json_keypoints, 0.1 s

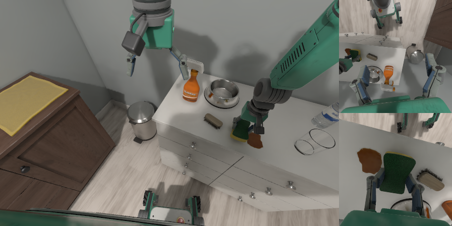R 448 -268 48, -1 0 -100, 32 95 0, 46. L 396 64 336, 0 0 -100, 0 100 0, 116. Base. Head 6 53. Camera 118 7 555, 60 6 -80, 10 -100 0
{"right": {"points": [449.1, -267.9, 168.1, 437.7, -299.5, 48.3, 459.1, -236.9, 48.0]}, "left": {"points": [396.7, 63.7, 456.0, 396.5, 131.8, 336.0, 396.4, -4.2, 335.9]}, "base": [0.0, 0.0, 0.000], "head": [0.099, 0.920]}

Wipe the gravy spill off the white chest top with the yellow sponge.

{"right": {"points": [447.6, -269.2, 146.4, 437.1, -299.3, 26.4, 457.7, -239.3, 26.3]}, "left": {"points": [396.5, 63.6, 456.1, 396.2, 131.7, 336.1, 396.2, -4.3, 336.0]}, "base": [0.2, 0.1, 0.000], "head": [0.099, 0.917]}
